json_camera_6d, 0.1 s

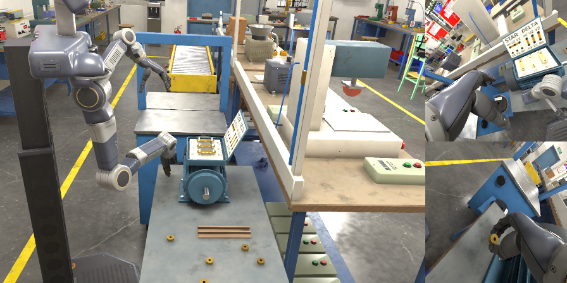R -206 140 1656, 10 89 44, -21 -42 88, 19, tips 15 29 125, 24 63 126, 6 63 125, -10 42 56, -22 41 51. L -242 -220 1510, -5 91 42, -93 11 -36, 96, tips 15 12 123, 21 -106 124, 4 -106 125, -13 -107 122, -28 -104 102. Base. Camera 1631, 5 -91 -42
{"right": {"position": [-0.206, 0.140, 1.656], "rotation": [-0.973, 0.178, -0.144, -0.207, -0.418, 0.885], "gripper": 0.019, "thumb": [0.015, 0.029, 0.125], "index": [0.024, 0.063, 0.126], "middle": [0.006, 0.063, 0.125], "ring": [-0.010, 0.042, 0.056], "little": [-0.022, 0.041, 0.051]}, "left": {"position": [-0.242, -0.220, 1.510], "rotation": [0.372, 0.410, -0.833, -0.927, 0.112, -0.359], "gripper": 0.096, "thumb": [0.015, 0.012, 0.123], "index": [0.021, -0.106, 0.124], "middle": [0.004, -0.106, 0.125], "ring": [-0.013, -0.107, 0.122], "little": [-0.028, -0.104, 0.102]}, "base": [0.000, 0.000, 0.000]}

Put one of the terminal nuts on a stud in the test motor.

{"right": {"position": [-0.200, 0.119, 1.635], "rotation": [-0.948, 0.219, -0.229, -0.303, -0.412, 0.860], "gripper": 0.004, "thumb": [0.017, 0.044, 0.121], "index": [0.022, 0.054, 0.123], "middle": [0.006, 0.058, 0.123], "ring": [-0.010, 0.044, 0.056], "little": [-0.021, 0.042, 0.051]}, "left": {"position": [-0.242, -0.220, 1.510], "rotation": [0.372, 0.409, -0.833, -0.927, 0.113, -0.359], "gripper": 0.096, "thumb": [0.015, 0.012, 0.123], "index": [0.021, -0.106, 0.124], "middle": [0.004, -0.106, 0.125], "ring": [-0.013, -0.107, 0.122], "little": [-0.028, -0.104, 0.102]}, "base": [0.000, 0.000, 0.000]}
